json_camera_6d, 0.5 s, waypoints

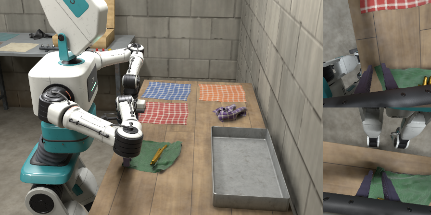R -140 219 1581, 0 91 41, 10 -41 91, 30. L -140 121 1798, 0 91 41, 100 4 -9, 30. Base. Camera 876, 0 -91 -41
{"right": {"position": [-0.140, 0.219, 1.581], "rotation": [-0.995, -0.041, 0.094, 0.102, -0.410, 0.906], "gripper": 0.030}, "left": {"position": [-0.140, 0.121, 1.798], "rotation": [0.099, -0.406, 0.908, 0.995, 0.045, -0.088], "gripper": 0.030}, "base": [0.000, 0.000, 0.000]}

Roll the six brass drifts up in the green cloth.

{"right": {"position": [-0.122, 0.191, 1.542], "rotation": [-0.995, -0.046, 0.093, 0.103, -0.497, 0.861], "gripper": 0.034}, "left": {"position": [-0.099, 0.079, 1.787], "rotation": [0.100, -0.365, 0.926, 0.995, 0.044, -0.090], "gripper": 0.034}, "base": [0.000, 0.000, 0.000]}
